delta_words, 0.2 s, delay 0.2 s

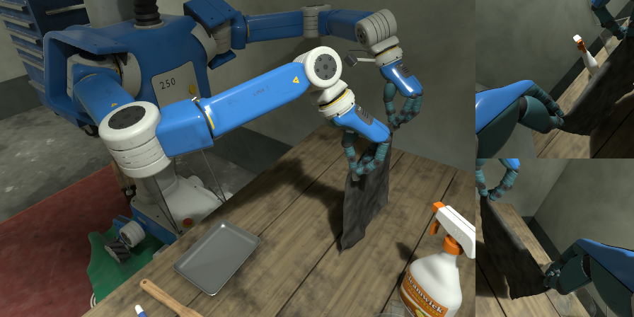R 225 401 512, 1 100 0, 91 -1 -41, 0, tips 16 33 124, 21 47 125, 4 45 125. L 367 403 693, 0 100 0, -63 1 78, 0, tips 13 -37 125, 21 -51 125, 4 -52 126. Base. Camera 685, -4 58 81, 100 6 0

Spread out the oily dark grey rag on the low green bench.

R left 57 down 62 away 41 cw 3t504541479i496474484m502488492 L left 55 down 61 away 44 ccw 3t508458477i498526485m501515492 B500500500
